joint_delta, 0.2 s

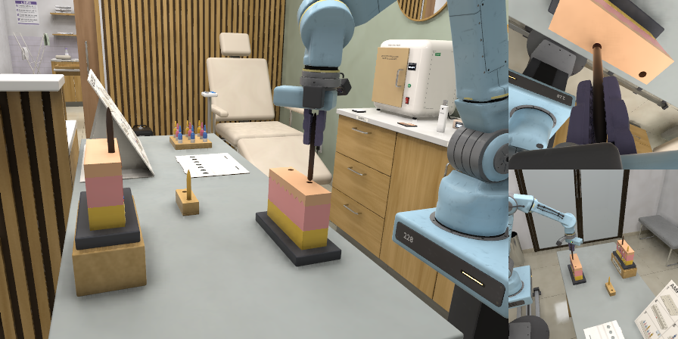R joints 4 13 6 110 -20 67 -61, 483 5 206, 0 0 -100, 71 -71 0, 9. Torso joints 504. Camera 832 620 360, -34 -89 -30, -94 35 3

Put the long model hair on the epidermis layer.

R500502500503502494502497
